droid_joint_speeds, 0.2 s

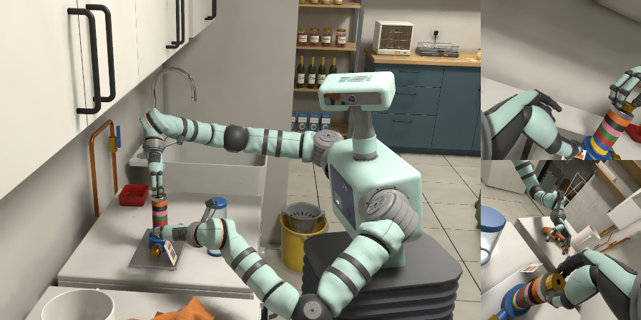R joints 95 40 -47 50 138 -107 -19, 636 -122 199, 0 0 -100, 10 99 0, 29, tips 13 18 105, 20 60 105, 6 60 105. L joints 54 36 -29 102 58 -53 102, 614 20 148, 14 -90 -40, -99 -15 0, 41, tips 13 -3 104, 12 -76 105, 5 -37 62. Torso joints 196. Base. Camera 642 1286 832, -16 -92 -36, -99 16 2

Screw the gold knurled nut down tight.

[0.16, -0.26, 0.06, -0.63, 0.37, -0.59, -0.45, 0.70, 0.000, -0.015, 0.000, 0.000, -0.018, 0.000, 0.000, -0.018, 0.000, 0.00, -0.01, 0.00, 0.01, -0.01, -0.01, 0.01, 0.50, 0.000, 0.000, 0.000, 0.000, 0.000, 0.000, 0.000, 0.000, 0.000, 0.000, 0.000, 0.000, 0.00]
